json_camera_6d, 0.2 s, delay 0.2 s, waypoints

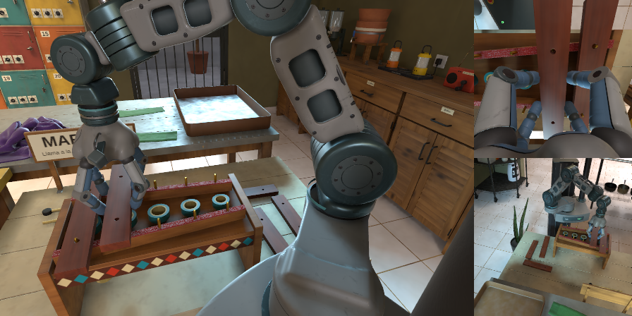R -235 73 548, -2 87 49, -89 -25 39, 64, tips 0 -41 157, 42 0 157, 0 42 157, -41 0 157. Base. Camera 1302, 2 -87 -49
{"arm": {"position": [-0.235, 0.073, 0.548], "rotation": [-0.464, 0.428, -0.776, -0.886, -0.246, 0.394], "gripper": 0.064, "thumb": [0.000, -0.041, 0.157], "index": [0.042, 0.000, 0.157], "middle": [0.000, 0.042, 0.157], "ring": [-0.041, 0.000, 0.157]}, "base": [0.000, 0.000, 0.000]}

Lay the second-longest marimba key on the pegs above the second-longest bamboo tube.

{"arm": {"position": [-0.236, 0.085, 0.555], "rotation": [-0.468, 0.427, -0.774, -0.884, -0.248, 0.397], "gripper": 0.050, "thumb": [0.000, -0.032, 0.155], "index": [0.026, -0.002, 0.152], "middle": [0.000, 0.026, 0.152], "ring": [-0.025, -0.003, 0.153]}, "base": [0.000, 0.000, 0.000]}
